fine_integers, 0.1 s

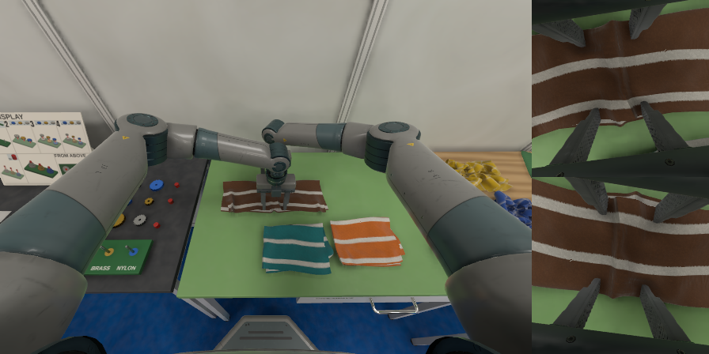R 686 -29 814, 1 0 -100, -1 100 0, 68. L 563 -33 815, 1 0 -100, 1 -100 0, 70. Base. Head 0 48. Camera 133 0 1466, 67 0 -75, 0 -100 0
68636,-2946,81391,-180,31361,6,6814,56274,-3324,81452,31402,223,154,6961,0,0,0,12,8378

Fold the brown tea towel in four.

68647,-3045,80981,-167,31358,-13,6753,56242,-3263,80965,31409,206,146,6875,3,12,1,14,8377
